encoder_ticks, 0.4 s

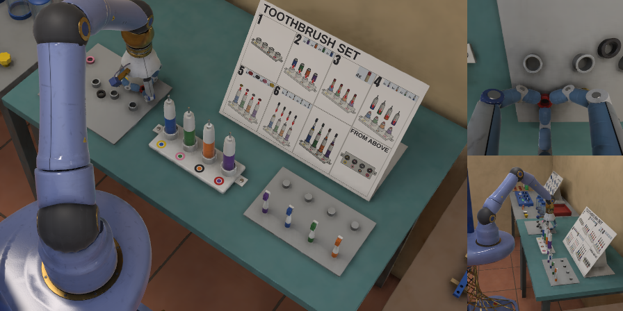R joints -42 45 -22 93 21 47 -49, 514 227 858, -1 0 -100, 50 86 0, 16, tips 0 -16 131, 14 8 131, -14 8 131. Torso joints 530. Base. Camera -285 -560 2186, 48 31 -82, 58 -81 4
1574,2555,1802,3103,2288,2582,1494,16,0,-16,131,14,8,131,-14,8,131,530,0,0,2048

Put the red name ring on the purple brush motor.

1554,2531,1773,3097,2292,2619,1492,1,0,-8,127,4,3,124,-4,3,124,530,0,0,2048
